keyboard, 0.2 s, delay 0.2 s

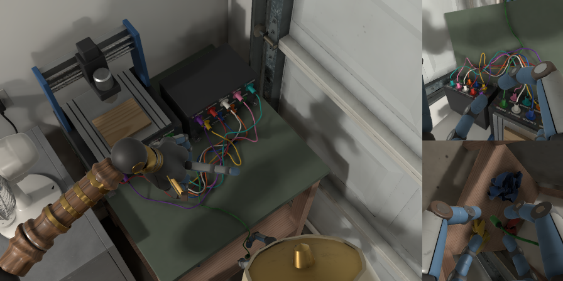R 92 1703 523, -52 81 27, -24 -44 86, 62, tips 0 -41 179, 41 0 179, 0 41 179, -41 0 179. L -99 1242 632, 41 86 32, -12 40 -91, 32, tips 0 26 163, 146 0 158, 0 -26 163, -146 0 158. Base. Camera 2301, -3 87 50, 100 3 0

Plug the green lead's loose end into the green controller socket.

R> a6 f5 w4 i2 q3 j1 x30 thumb 0 8 0 index -6 0 0 middle 0 -7 0 ring 7 0 0
